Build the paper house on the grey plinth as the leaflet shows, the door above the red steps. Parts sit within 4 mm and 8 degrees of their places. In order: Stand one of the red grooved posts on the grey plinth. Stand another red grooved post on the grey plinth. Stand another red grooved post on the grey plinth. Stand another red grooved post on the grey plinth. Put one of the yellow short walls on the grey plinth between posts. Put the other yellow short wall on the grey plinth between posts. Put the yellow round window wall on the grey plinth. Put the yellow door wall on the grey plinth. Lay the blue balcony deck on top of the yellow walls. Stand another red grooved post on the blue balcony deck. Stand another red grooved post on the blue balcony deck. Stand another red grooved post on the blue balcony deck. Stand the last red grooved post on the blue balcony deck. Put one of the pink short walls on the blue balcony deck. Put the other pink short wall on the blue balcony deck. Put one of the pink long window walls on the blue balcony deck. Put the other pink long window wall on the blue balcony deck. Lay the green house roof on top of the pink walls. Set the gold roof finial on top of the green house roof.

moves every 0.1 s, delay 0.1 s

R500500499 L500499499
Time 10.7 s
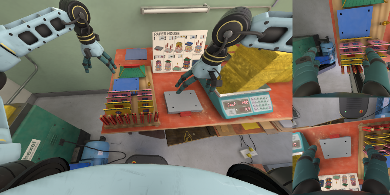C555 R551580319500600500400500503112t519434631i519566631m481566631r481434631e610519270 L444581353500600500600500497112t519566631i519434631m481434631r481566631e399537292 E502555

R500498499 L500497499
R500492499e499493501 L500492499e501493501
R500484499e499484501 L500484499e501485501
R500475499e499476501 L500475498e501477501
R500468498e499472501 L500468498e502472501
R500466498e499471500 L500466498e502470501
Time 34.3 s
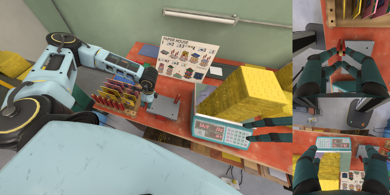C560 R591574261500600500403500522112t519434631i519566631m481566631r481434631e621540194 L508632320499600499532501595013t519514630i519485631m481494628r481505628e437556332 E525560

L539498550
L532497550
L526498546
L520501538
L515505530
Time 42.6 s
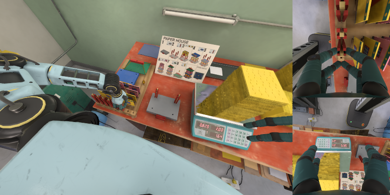C560 R591573262500600500403500522112t519434631i519566631m481566631r481434631e621540195 L463642320500600500532500595014t519516630i519486630m481494627r481506627e395556306 E525560

Lt500489496i500516493m500506497r500493497
L499500500i500517493m500507497r500493497
L499494499t500488495i500519492m500508496r500492496
L500485499t500487495i500520491m500509495r500490495
L506475498i500521491m500511495r500489495
L514469498t500486494i500522489m500512494r500488494
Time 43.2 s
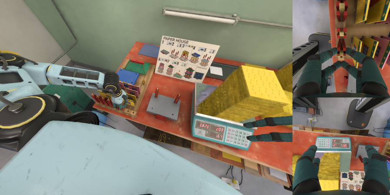C560 R591573262500600500403500522112t519434631i519566631m481566631r481434631e622539195 L463639320500600500532500595014t519515630i519486630m481494627r481506627e394555304 E525560

L531473495t500485494i500523489e519496524
L547481494e537498541
L559489493
L565495492
L568497491
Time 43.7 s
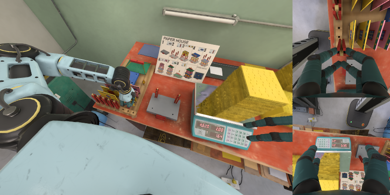C560 R591573262500600500403500522112t519434631i519566631m481566631r481434631e621539195 L481632318500600500532500595013t519515630i519486631m481494627r481506627e408555319 E525560

L569498489
L570498489e572504532
L570498489
L570498489
L570498490
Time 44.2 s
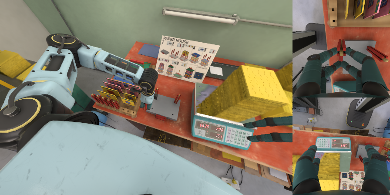C560 R591572261500600500403500522112t519434631i519566631m481566631r481434631e621539195 L508631315499600500532500595013t519515630i519486631m481494627r481506627e437557331 E525560

L570498490
L569498490
L567498491
L564498491
L559499492
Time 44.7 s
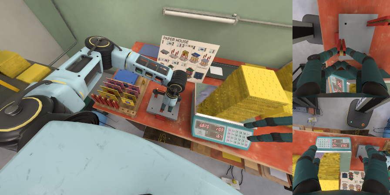C560 R591573261500600500403500522112t519434631i519566631m481566631r481434631e621539195 L536630311499600500532500595013t519515630i519486631m481494627r481506627e464559331 E525560

L552499493
L543502494
L533505496
L520509498
L510511499
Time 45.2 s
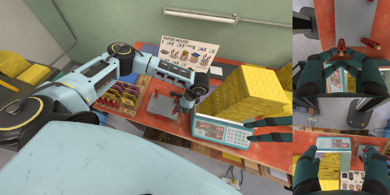C560 R591573261500600500403500522112t519434631i519566631m481566631r481434631e621539195 L552631309499600500532500595013t519515630i519486631m481494627r481506627e478561326 E525560

L502510500
hold
hold
L499500500
hold
